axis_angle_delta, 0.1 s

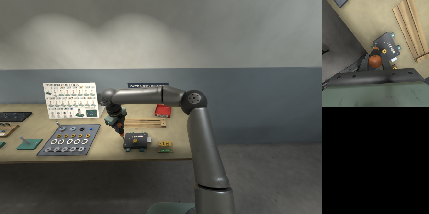R 457 391 208, 2 4 -100, 89 -45 0, 31. Camera 17 151 749, 76 1 -65, 1 -100 0

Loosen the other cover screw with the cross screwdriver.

position: 0.0 0.0 0.7; rotation: 0.00 0.00 -1.00 6.2; gripper: 2.3
